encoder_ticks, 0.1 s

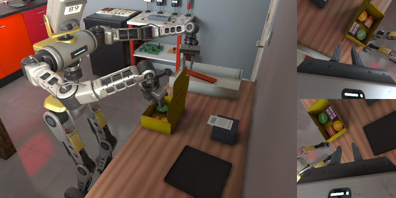R joints 86 19 -68 62 92 -90 -30, 573 -63 258, 5 38 -93, 95 -29 -7, 32. L joints 83 47 -62 57 95 -98 -57, 561 337 246, 7 -38 -92, -93 -36 7, 30. Torso joints 451. Base. Camera 924 -795 841, -39 72 -57, 89 46 -2
3030,2268,1275,2749,3090,1026,1702,32,2987,2580,1342,2693,3125,934,1396,30,451,0,0,2048

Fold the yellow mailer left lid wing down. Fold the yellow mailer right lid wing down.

3025,2218,1287,2649,3098,1037,1541,32,3002,2531,1345,2577,3121,918,1233,30,451,0,0,2048
